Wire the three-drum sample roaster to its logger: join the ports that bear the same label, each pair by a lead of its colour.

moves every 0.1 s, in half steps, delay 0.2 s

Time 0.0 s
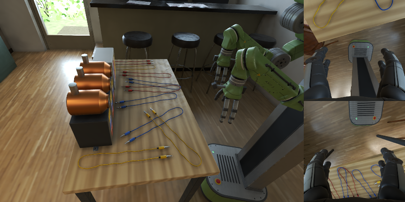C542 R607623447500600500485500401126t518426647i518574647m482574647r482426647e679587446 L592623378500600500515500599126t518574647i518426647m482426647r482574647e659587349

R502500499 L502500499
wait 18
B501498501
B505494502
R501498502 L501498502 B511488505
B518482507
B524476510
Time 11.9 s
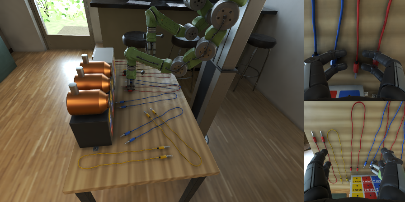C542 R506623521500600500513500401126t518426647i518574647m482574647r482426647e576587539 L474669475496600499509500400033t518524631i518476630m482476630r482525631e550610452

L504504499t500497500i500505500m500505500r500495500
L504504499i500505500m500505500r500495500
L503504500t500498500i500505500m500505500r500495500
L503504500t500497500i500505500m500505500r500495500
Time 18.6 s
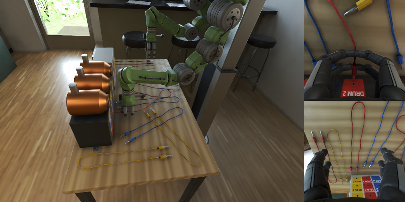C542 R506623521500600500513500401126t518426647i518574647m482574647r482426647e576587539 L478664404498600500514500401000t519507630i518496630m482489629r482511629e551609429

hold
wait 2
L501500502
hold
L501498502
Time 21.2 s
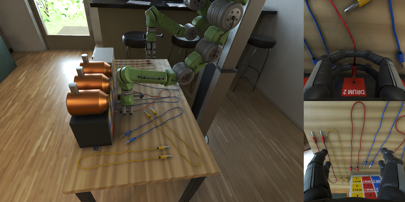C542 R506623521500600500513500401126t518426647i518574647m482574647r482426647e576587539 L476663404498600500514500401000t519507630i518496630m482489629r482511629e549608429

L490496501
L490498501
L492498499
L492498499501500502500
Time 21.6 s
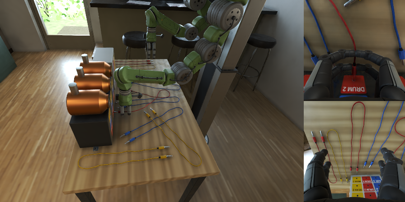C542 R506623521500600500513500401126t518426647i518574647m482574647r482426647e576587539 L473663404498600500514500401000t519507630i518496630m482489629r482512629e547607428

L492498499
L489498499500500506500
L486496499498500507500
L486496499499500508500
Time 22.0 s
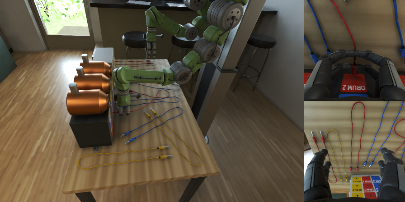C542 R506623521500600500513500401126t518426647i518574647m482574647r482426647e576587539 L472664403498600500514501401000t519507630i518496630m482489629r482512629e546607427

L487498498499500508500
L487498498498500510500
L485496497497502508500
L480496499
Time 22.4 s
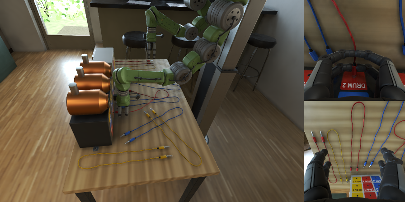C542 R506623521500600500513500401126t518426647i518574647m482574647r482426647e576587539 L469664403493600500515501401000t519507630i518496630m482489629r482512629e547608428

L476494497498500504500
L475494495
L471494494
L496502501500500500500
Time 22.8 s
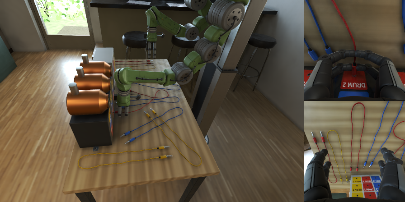C542 R507622521500600500513500401126t518426647i518574647m482574647r482426647e575587539 L469664403490600499515501401000t519507630i518496630m482489629r482512629e547608428

L497502500
hold
hold
L498502501
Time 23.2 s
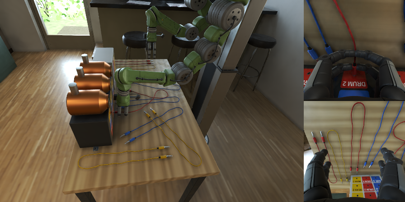C542 R506623521500600500513500401126t518426647i518574647m482574647r482426647e575587539 L468664403490599499515501401000t519507630i518496630m482489629r482512629e548608428

hold
hold
hold
L501502502
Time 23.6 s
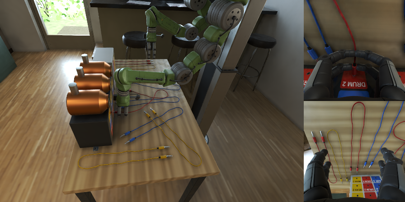C542 R506623521500600500513500401126t518426647i518574647m482574647r482426647e575587539 L468664403490599499515501401000t519507630i518496630m482489629r482512629e547608428

hold
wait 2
L493502501
L487502500
L480502499m500529477
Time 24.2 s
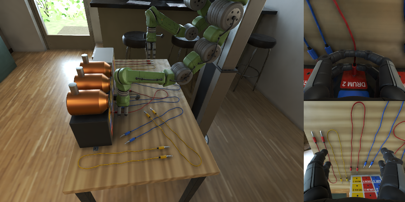C542 R506623521500600500513500401126t518426647i518574647m482574647r482426647e575587539 L468664403490599499515501401000t519507630i518496630m482489629r482512629e547608428

L476502497
L470502496r500470477
L473502497
hold
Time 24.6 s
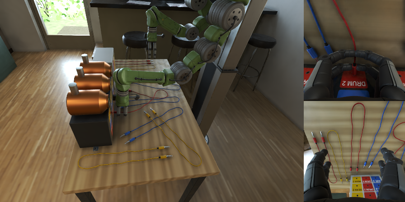C542 R507622521500600500513500401126t518426647i518574647m482574647r482426647e576587539 L467664403490599499515501401000t519507630i518496630m482489629r482512629e546607427

L479500497
hold
hold
L493502501
L504502502
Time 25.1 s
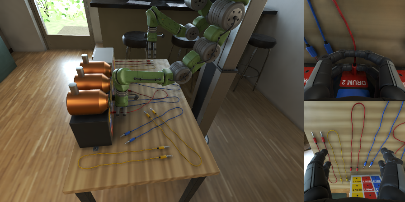C542 R507622521500600500513500401126t518426647i518574647m482574647r482426647e575587539 L466664403490599500515501401000t519507630i518496630m482489628r482512628e545607427

L504502502
hold
L503502503
hold
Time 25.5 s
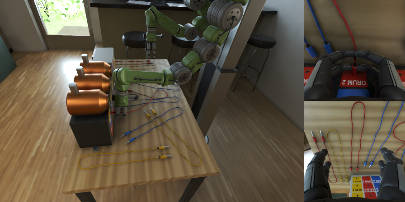C542 R506623521500600500513500401126t518426647i518574647m482574647r482426647e575587539 L466664403490599499515501401000t519507630i518496630m482489629r482512629e546608428

Lt500480483
Lt500488489i500521482m500521485r500478485
L500502503t500503498i500499496m500503497r500497497
Lt500516500i500482500m500488501r500511501
L501502502t500517501i500479500m500486502r500513502
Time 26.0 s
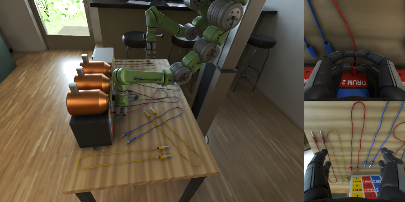C542 R506623521500600500513500401126t518426647i518574647m482574647r482426647e575587539 L466664403490599499515501401000t519507630i518496630m482489629r482512629e546607428

L508494503t500516503i500478502m500484503r500514503
L518480503t500506501i500490501m500492502r500507502
L536466506t500501500i500498500m500498500r500502500
L552458511m500501500
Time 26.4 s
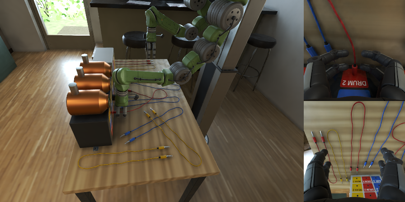C542 R506623521500600500513500401126t518426647i518574647m482574647r482426647e576587539 L467664403490600499515501401035t519525631i518475630m482475630r482525631e547608428

L544464520500496497500t500499500
L527476532500490494500t500499500i500501500m500501500r500499500
L509490550501484492500
L497498564501478492500
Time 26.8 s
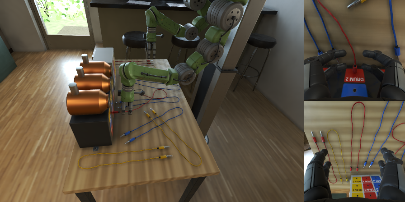C542 R506622521500600500513500401126t518426647i518574647m482574647r482426647e576587539 L476656406490600499517501401034t519525631i518475630m482475631r482525631e553609431

L494504563501478492500
L496510554502482493500
L499518533502490496500
L500526516502496499500
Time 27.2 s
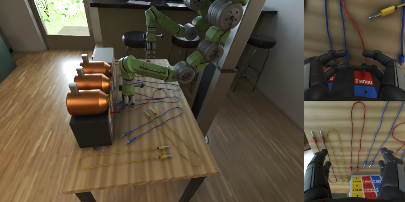C542 R506623521500600500513500401126t518426647i518574647m482574647r482426647e575587539 L475656417496600498529500404033t519525631i518475630m482475631r482525631e552609433

L501522504
L501512502
L502504499
hold
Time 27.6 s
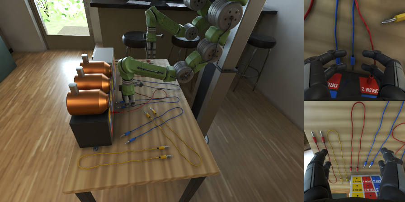C542 R506623521500600500513500401126t518426647i518574647m482574647r482426647e576587539 L475661421498600499534500406033t519525631i518475630m482475631r482524631e551610435

hold
hold
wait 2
L503498500
hold
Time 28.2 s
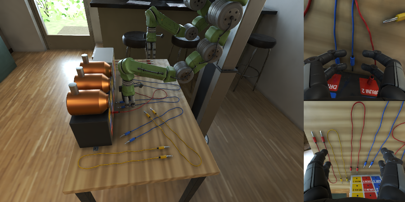C542 R506623521500600500513500401126t518426647i518574647m482574647r482426647e576587539 L475661421498600499534500406033t519525631i518475630m482475631r482524631e552610435

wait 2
L503506500t500496500i500505500m500505500r500495500
L503514500501498502500
L503524500t500496500m500505500r500495500
L500528500t500497500i500505500m500505500r500495500
L500530500498500501500i500505500m500505500r500495500
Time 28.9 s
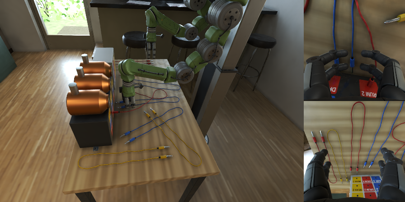C542 R506623521500600500513500401126t518426647i518574647m482574647r482426647e576587539 L475663421497600499534500406026t519521631i518479630m482479631r482521631e552610435

L501526502t500497500m500505500r500495500
L504520502t500497500i500505500m500505500r500495500
L503510500t500496500i500505500m500505500r500495500
Lt500496499m500505500r500495500
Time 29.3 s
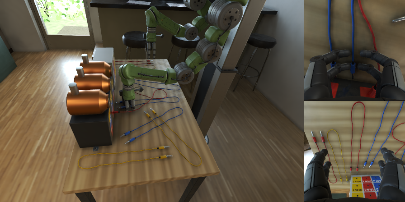C542 R506623521500600500513500401126t518426647i518574647m482574647r482426647e576587539 L475670421497600499535500406017t519518631i518485630m482485631r482515631e553612435

Lt500496500i500505500m500499500r500500499
Lt500496500i500505500m500499499r500500499
Lt500496500i500505500
Lt500496500i500505500
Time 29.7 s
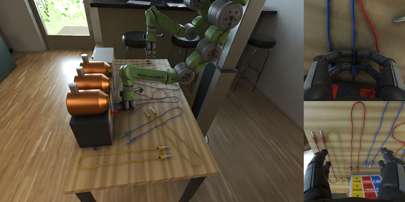C542 R506623521500600500513500401126t518426647i518574647m482574647r482426647e576587539 L475670421497600499534500406007t519513630i518490630m482485631r482513630e553612435

Lt500496500i500505500
Lt500496500i500505500
Lt500496500i500505500
Lt500496500i500503500
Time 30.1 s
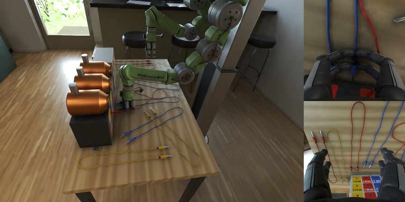C542 R506623521500600500513500401126t518426647i518574647m482574647r482426647e576587539 L475670421497600499534500406000t519510631i518493631m482485630r482513630e553612435

Lt500492495i500513492m500512494r500488494
Lt500484488i500524481m500524485r500476484
Lt500479481i500531470m500531476r500469475
Lt500479482i500531471
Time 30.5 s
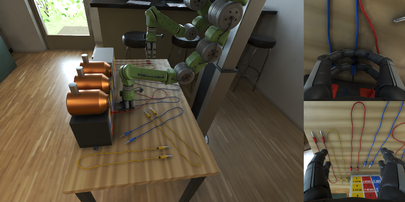C542 R506623521500600500513500401126t518426647i518574647m482574647r482426647e576587539 L475670421497600499534500406000t519508631i518494631m482487629r482511630e553612435

hold
Lt499481484i500529473
hold
hold
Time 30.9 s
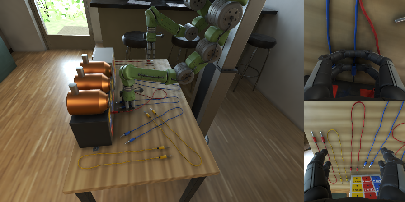C542 R506623521500600500513500401126t518426647i518574647m482574647r482426647e576587539 L475670421497600499534500406000t519506629i518496629m482488629r482511629e553612435

hold
Lr500471477
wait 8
L501488502
L503472497
L509450489500504500500
L517434477500508500500
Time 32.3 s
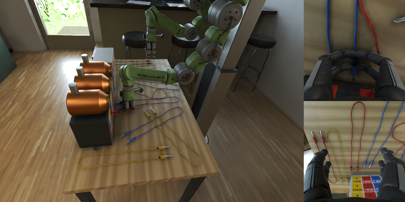C542 R506623521500600500513500401126t518426647i518574647m482574647r482426647e576587539 L475670421497600499534500406000t518506629i518496630m482488629r482511629e553612435

L530430458500516500500
L540438439500522497500
L532452436500522497500
L513464444500518497500
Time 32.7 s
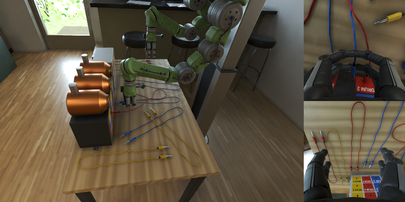C542 R506623521500600500513500401126t518426647i518574647m482574647r482426647e576587539 L480656415496600499527500404000t518506629i518496630m482488629r482511629e555610433

L489482462499512498500
L472494479499506498500
L475500492
L487500498
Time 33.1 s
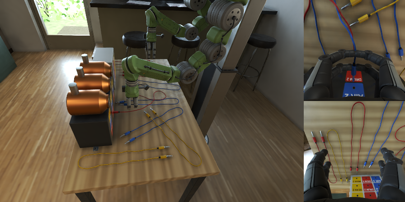C542 R506623521500600500513500401126t518426647i518574647m482574647r482426647e576587539 L481651405497600500516500401000t518506629i518496630m482488629r482511629e553607430

L497500500
hold
hold
hold
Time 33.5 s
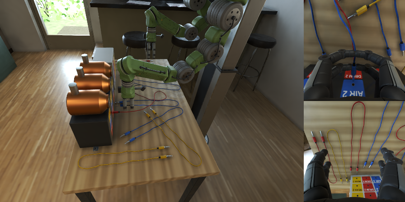C542 R506623521500600500513500401126t518426647i518574647m482574647r482426647e576587539 L477651404498600499515500401000t518506629i518496630m482488629r482511629e550606429

hold
hold
hold
hold
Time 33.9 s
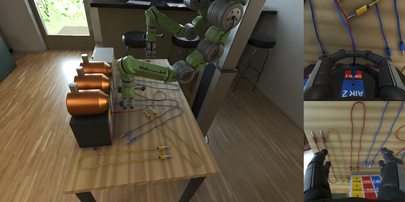C542 R506623521500600500513500401126t518426647i518574647m482574647r482426647e576587539 L478651404498600499515500401000t518506629i518496630m482488629r482511629e550606429

Li500530473
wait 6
L501498502
L496498501
L492498499501500502500
L489496499501502502500
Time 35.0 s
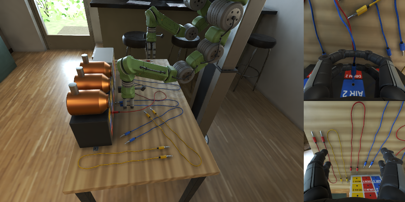C542 R506623521500600500513500401126t518426647i518574647m482574647r482426647e576587539 L477651404498600499515500401000t518506629i518496630m482488629r482511629e550606429

L489496499
L490498498
L492498499
L492496499
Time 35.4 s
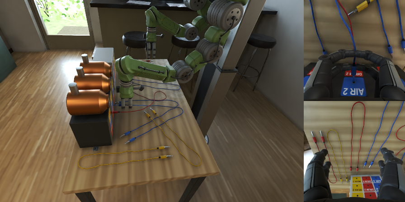C542 R506623521500600500513500401126t518426647i518574647m482574647r482426647e576587539 L475651404497600500515501401000t518506629i518496630m482488629r482511629e548605428

L490496501
L490498501
L489498499
L489498499500500503500
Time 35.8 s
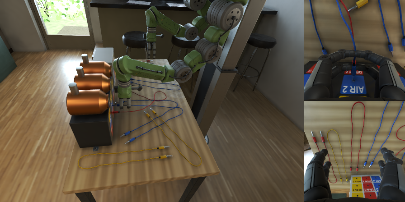C542 R506623521500600500513500401126t518426647i518574647m482574647r482426647e576587539 L473651403497600500515500401000t518506629i518496630m482488629r482511629e546604427

L489498499
L489496499500500506500
L489498499498500507500
L489498499498500507500
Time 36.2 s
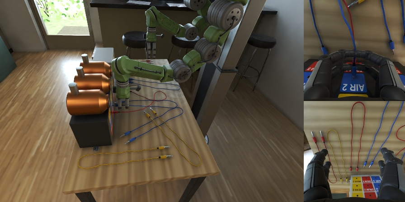C542 R506623521500600500513500401126t518426647i518574647m482574647r482426647e576587539 L471651403496600500515501401000t518506629i518496630m482488629r482511629e544604427

L486496499498500507500
L483496499499502508500
L479496497498502507500
L478496496r500470476
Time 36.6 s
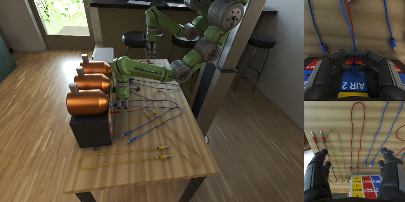C542 R506622521500600500513500401126t518426647i518574647m482574647r482426647e575587539 L469651403492600500515501401000t518506629i518496630m482488629r482511629e545605427

L476498497
L480496499
L480496499500500503500r500470477
L479496497m500529478
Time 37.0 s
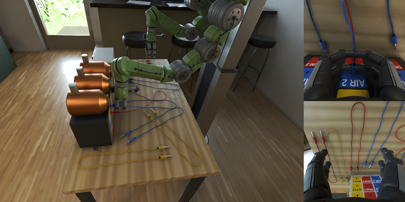C542 R506622521500600500513500401126t518426647i518574647m482574647r482426647e575587539 L467651402490600499515501401000t518506629i518496630m482488629r482511629e544605427

L473496497
L470496496
L468496496
hold
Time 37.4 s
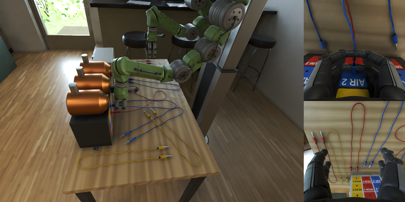C542 R507622521500600500513500401126t518426647i518574647m482574647r482426647e576587539 L466651402489599500515501401000t518506629i518496630m482488629r482511629e543604427

L492506499500500500500
hold
L492504499500500497500
L490502501
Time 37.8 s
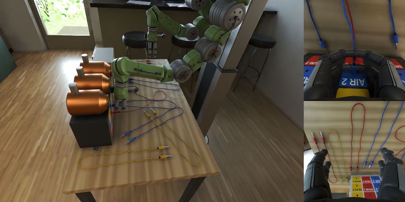C542 R507622521500600500513500401126t518426647i518574647m482574647r482426647e575587539 L466651402488599500515501401000t518506629i518496630m482488628r482511629e544605427

hold
hold
L497504503
L504504502
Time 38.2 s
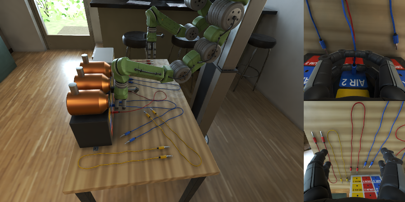C542 R507622521500600500513500401126t518426647i518574647m482574647r482426647e575587539 L466651403489599500516502401000t518506629i518496630m482488628r482511628e544605427

L505504503
hold
hold
hold
